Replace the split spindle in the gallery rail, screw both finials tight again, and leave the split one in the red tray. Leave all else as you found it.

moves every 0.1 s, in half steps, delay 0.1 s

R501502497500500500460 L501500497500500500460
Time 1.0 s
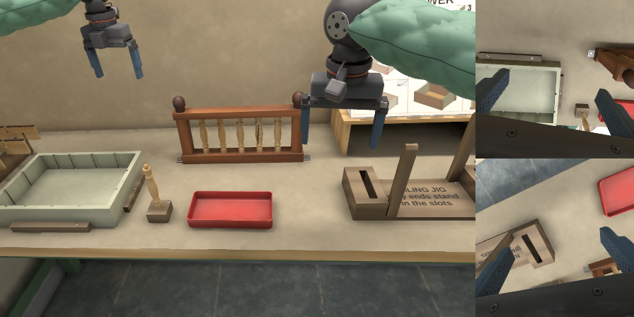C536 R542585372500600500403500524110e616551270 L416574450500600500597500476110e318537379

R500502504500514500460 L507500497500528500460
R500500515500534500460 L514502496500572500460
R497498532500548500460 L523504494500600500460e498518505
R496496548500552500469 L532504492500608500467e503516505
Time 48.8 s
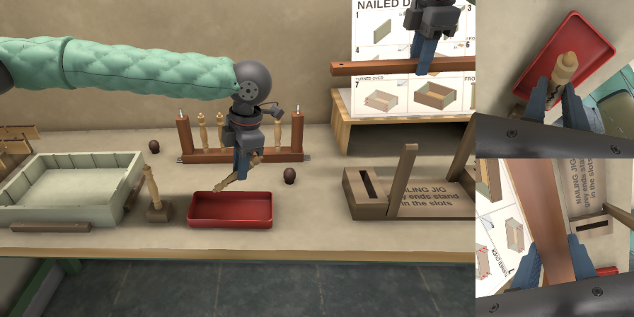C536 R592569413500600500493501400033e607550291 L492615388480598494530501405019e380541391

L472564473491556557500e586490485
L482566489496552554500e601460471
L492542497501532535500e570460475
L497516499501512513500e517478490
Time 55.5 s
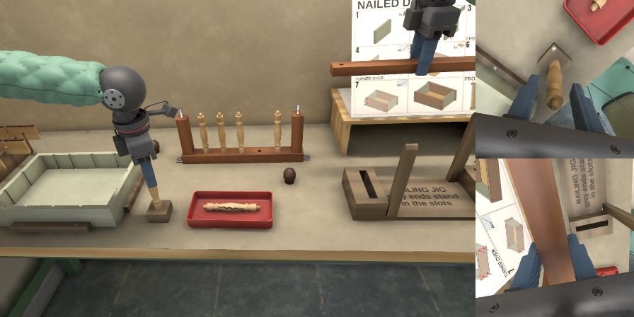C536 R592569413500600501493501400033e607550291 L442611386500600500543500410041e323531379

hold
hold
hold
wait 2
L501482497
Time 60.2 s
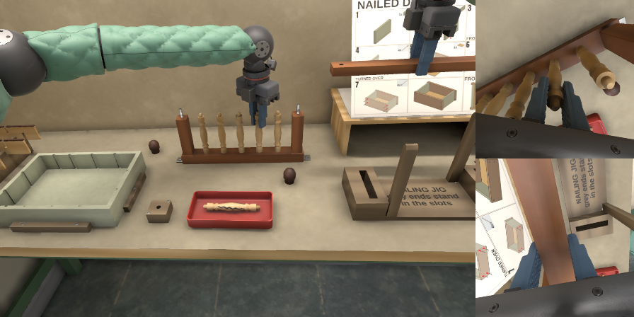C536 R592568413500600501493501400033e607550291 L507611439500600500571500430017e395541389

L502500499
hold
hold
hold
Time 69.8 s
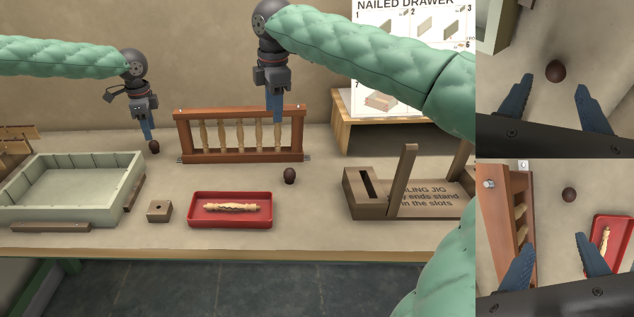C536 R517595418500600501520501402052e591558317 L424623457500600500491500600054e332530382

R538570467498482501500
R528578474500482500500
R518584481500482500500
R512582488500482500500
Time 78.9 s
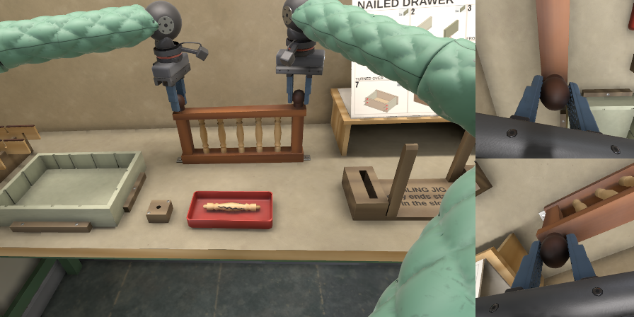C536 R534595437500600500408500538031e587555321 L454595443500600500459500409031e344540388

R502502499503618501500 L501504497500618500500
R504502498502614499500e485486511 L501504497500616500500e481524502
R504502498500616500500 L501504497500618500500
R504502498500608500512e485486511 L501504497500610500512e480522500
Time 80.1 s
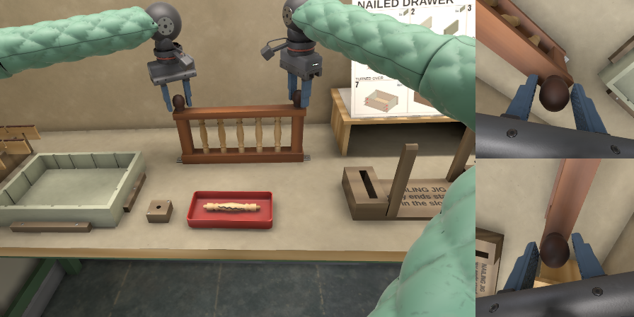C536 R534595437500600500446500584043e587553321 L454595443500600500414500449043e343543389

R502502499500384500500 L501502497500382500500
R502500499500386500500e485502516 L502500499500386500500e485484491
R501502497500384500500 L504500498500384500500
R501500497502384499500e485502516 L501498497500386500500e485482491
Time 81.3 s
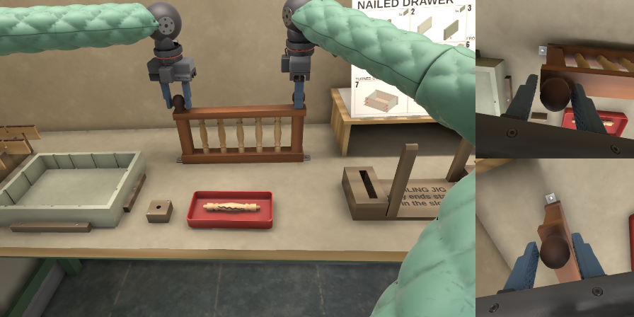C536 R534595437500600500483500401043e587559322 L454595443500600500598500480043e345529385

R501500497500384500500e483498516 L503498497500386500500e492474488
R501502497500384500500 L502500499500384500500
R501500497500386500500e485500516 L502498499501386502500e492474488
R501502497500384500500 L501500497503384501500
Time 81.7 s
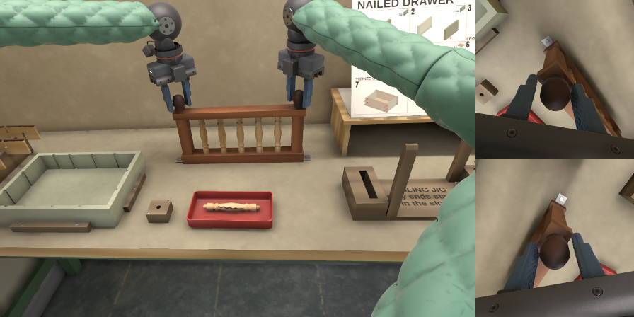C536 R534595437500600500570500428043e587559322 L454595443500600500574500567043e347523383

R502502499502384499500e485500516 L503500497502384499500e496472486
R503504497502394499477 L501502497500394500477
R503500497500432500500 L502498499500432500500
R501502497500482500500 L501500497500484500500
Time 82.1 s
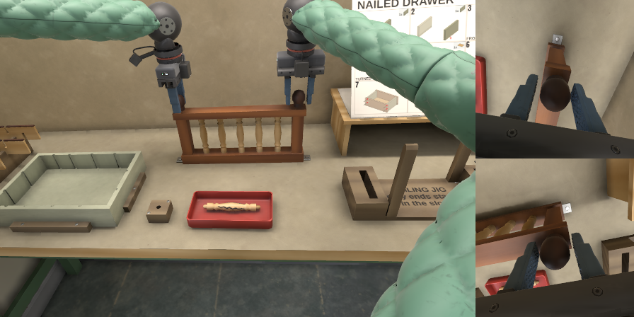C536 R534595437500600501600500502043e587561322 L454595443500600500502500600043e350516381

R502500499500544500500e484488514 L501500497500544500500e478516504
R502500499500590500500 L501500497500590500500
R502500499500614500500e484490514 L501500497500614500500e468540512
R502500499501616502500 L501500497500614500500
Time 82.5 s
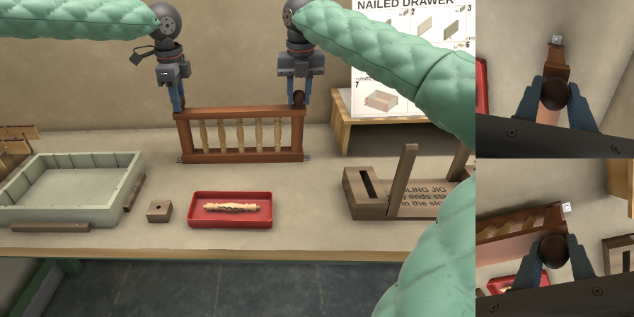C536 R534595437500600500598500482031e587560322 L454595443500600500523500597030e349518381

R504500498501620502500e486488513 L503500497500618500500e470540512
R504500498500620500500 L503500497500618500500
R504500498501618502500 L501500497500616500500e474536510
R504500498501618502500 L501500497500616500500
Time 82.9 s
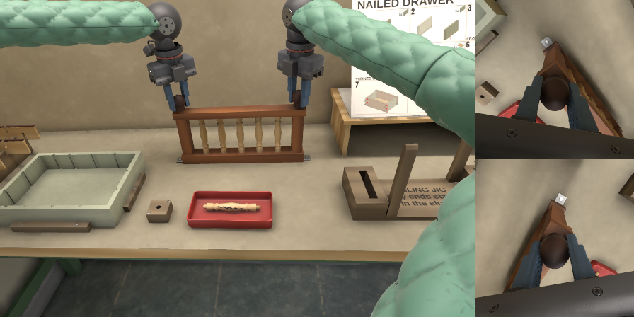C536 R534595437500600500553500415031e587559322 L454595443500600500588500548030e347525384

R504500498500620500500e484488514 L501500497500616500500e477534508
R504500498500618500500 L501500497500612500500
R504500498500620500500e484486514 L501500497500616500500e478532506
R504500498500620500500 L501500497498618501500
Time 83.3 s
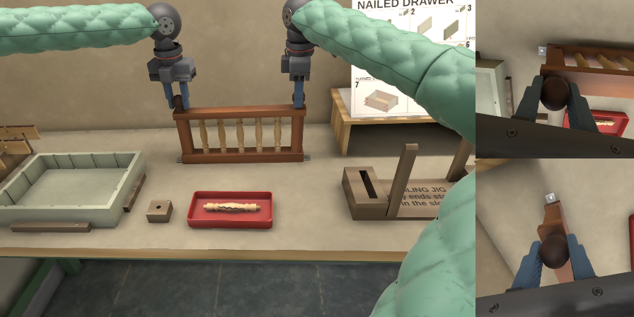C536 R534595437500600500473500404031e587558322 L454595443500600500595500468030e345531386

R504500498502618499500e486488513 L501500497500616500500e480530505
R504500498500620500500 L501500497500616500500
R503500497500618500500e484488514 L501500497500614500500e480528505
R503500497502618499500 L501500497500616500500
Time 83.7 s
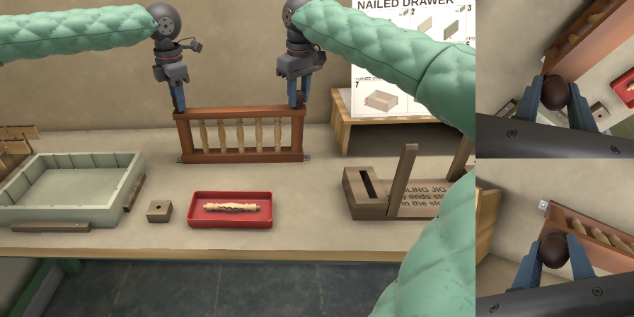C536 R534595437500600500410500456031e587557322 L454595443500600500540500408030e344536387

R503500497500616500500e486486513 L503500497501614502500e484526503
R503500497500618500500 L503500497501618502500
R503500497500616500500e484486514 L503502497500614500500e484526503
R501500497500616500500 L501502497500616500500
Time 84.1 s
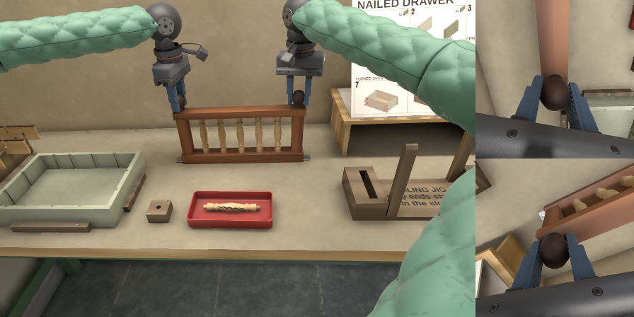C536 R534596437500600500407500538031e587555321 L454595443500600500458500409030e343541389

R501500497500616500500e484486514 L501502497500616500500e483524501
R501500497500618500500 L501502497500618500500
R501500497500616500500e484486514 L503502497500616500500e482520499
R501500497500608500500 L503502497500608500500
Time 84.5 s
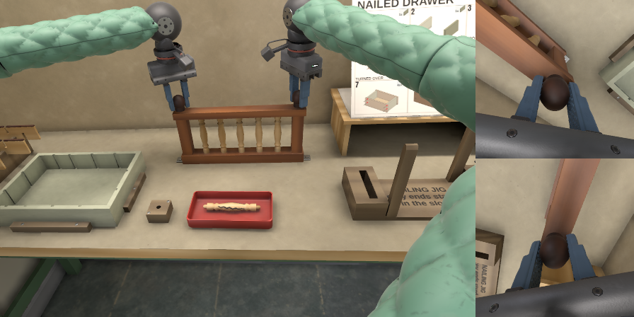C536 R534596437500600500466500594031e587553321 L454595443500600500405500470030e343544389

R501500497500568500500 L503500497500568500500
R501500497500528500500 L503500497500528500500
hold
hold
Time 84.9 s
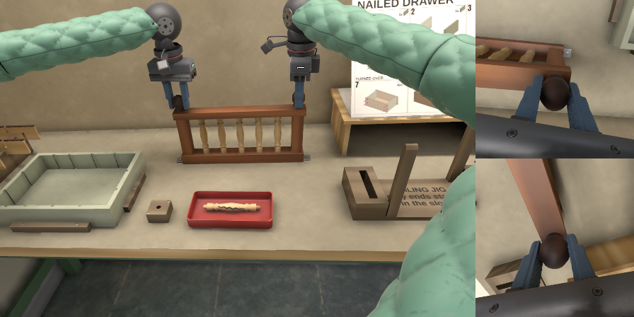C536 R534596437500600500518500598031e587552321 L454595443500600500402500521030e343547390

R501500497500498500512 L500500496500498500512
R501500497500490500500 L500500496500490500500
R501500497500452500500e485496516 L500500496500452500500e485498496
R501500497500410500500 L501500497500410500500
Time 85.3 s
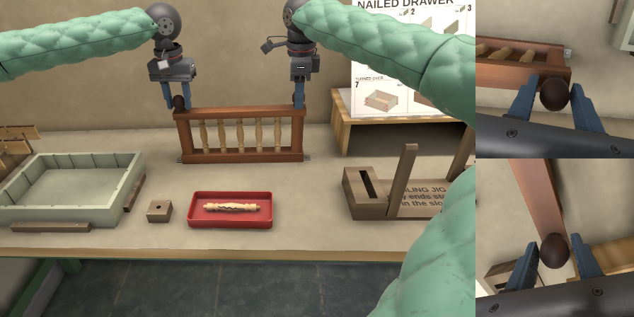C536 R534595437500600500512500599043e587553321 L454595443500600500401500516042e343547390

R502502499500388500500e485504516 L502500499501388502500e486488493
R504504498500386500500 L504502498501386502500
R504502498500384500500e485504516 L504500498500384500500e486488493
R501500497500384500500 L503500497500384500500
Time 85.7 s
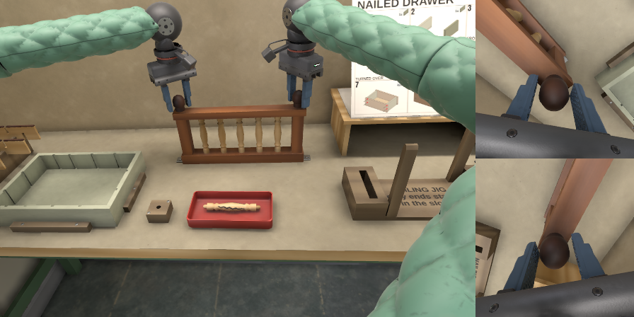C536 R534596437500600500438500578043e587554321 L454596443499600500420500441042e343543389

R501498497502384499500e485502516 L501498497500384500500e484486494
R501500497502382499500 L501502497500382500500
R502500499500386500500e485500516 L501500497500386500500e485482491
R501502497500386500500 L501500497500386500500
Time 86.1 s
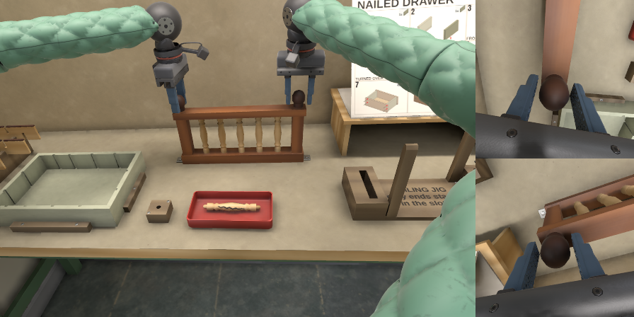C536 R534595437500600501400500506043e587556321 L454596443500600500490500400042e344540388

R501500497500384500500e483502516 L502498499501384502500e488482492
R503502497500384500500 L501502497500384500500
R502502499500382500500e484500518 L504498498500382500500e487482491
R501502497500384500500 L501500497500384500500
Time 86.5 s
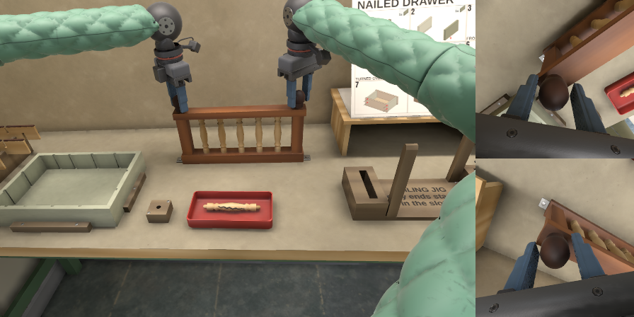C536 R534595437500600501422500438043e587557321 L454595443500600500559500419042e344535387

R501498497502386499500 L503498497501386502500e489480490
R501500497502384499500e485500516 L501500497501384502500
R501500497502384499500 L502500499502384499500
R501500497500386500500 L502500499502386499500e487482491
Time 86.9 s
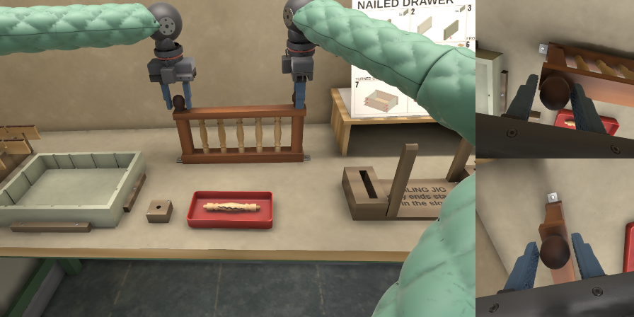C536 R534595437500600501504501400043e587558322 L454595443499600500600501500042e346529385

R501502497499382498500 L499500498500382500500e491476489
R502500499502384499500 L503500497500384500500
R504502498502386499500e485500516 L503500497500386500500e492476488
R503502497500386500500 L501500497500386500500
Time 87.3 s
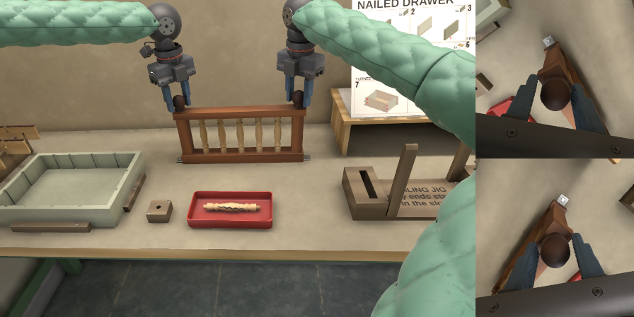C536 R534595437500600501576501436043e587560322 L454596443500600500567500574042e347524384

R501500497500382500500e483496516 L502498499500382500500e496470486
R501502497500392500477 L501502497500392500477
R502500499502432499500 L504498498503432501500
R501502497500482500500 L501500497501482502500
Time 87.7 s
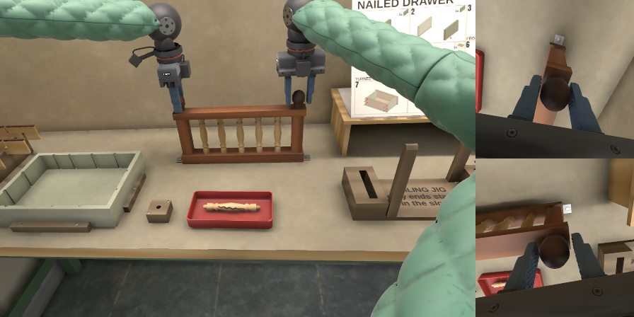C536 R534595437500600500600500502043e587560322 L454595443500600500502500600034e350517381

R503500497500544500500 L503500497500544500500e478520504
R501500497500590500500e484488514 L503500497500590500500
R501500497500612500500 L503500497500614500500
R501500497500614500500e484490514 L503500497500616500500e468542512
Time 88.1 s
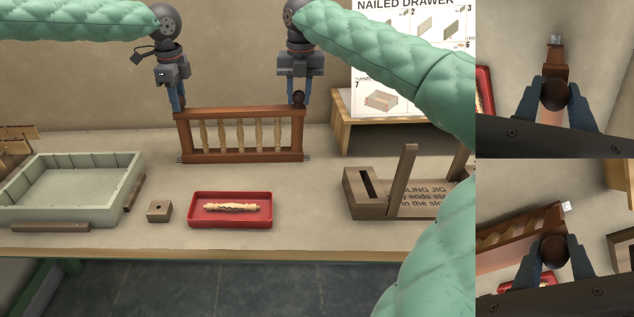C536 R534595437500600500596500471031e587560322 L454596443500600500532500595031e349518382

R501500497501616502500 L503500497500618500500
R501500497501614502500e484490514 L503500497500616500500e472538511
R501500497500614500500 L503500497500616500500
R501500497501616502500e484488514 L502500495500618500500e476536509
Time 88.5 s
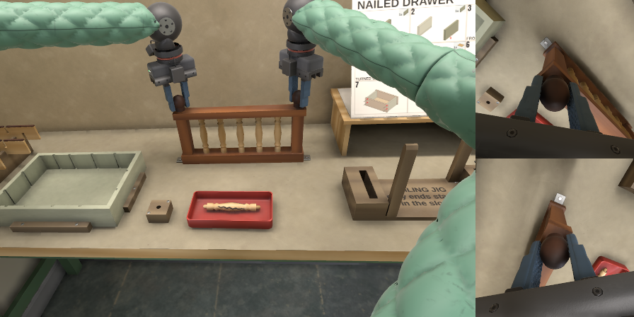C536 R534595437500600500543500410031e587559322 L454596443500600500592500540031e347525384

R501500497501616502500 L502500495498616501500
R501500497500614500500 L502500495498616501500e479534507
R502500499501616502500e483490516 L502500495498618501500
R502500499501614502500 L500500496498616501500
